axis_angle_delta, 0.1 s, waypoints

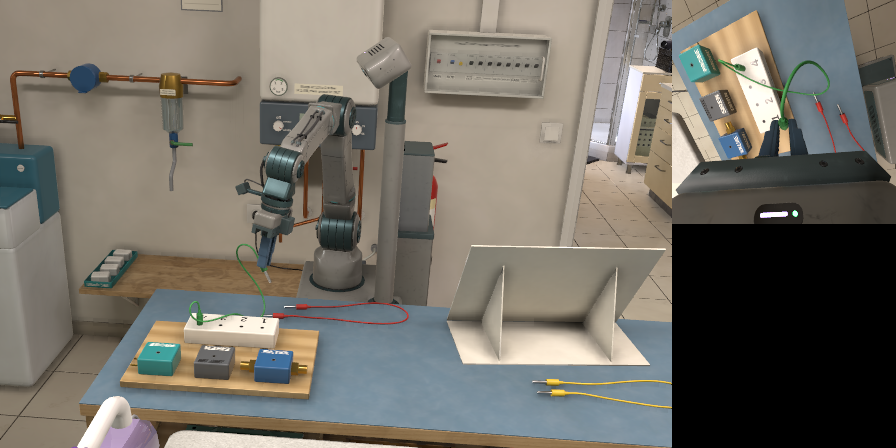R 204 479 1042, 18 9 -98, -25 -96 -13, 13. Base. Camera -18 1931 1705, 4 -93 -36, -100 -6 4

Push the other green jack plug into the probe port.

position: 9.7 -1.6 0.1; rotation: -0.26 -0.67 0.70 25.9; gripper: 0.0
base: 0.0 0.0 0.0
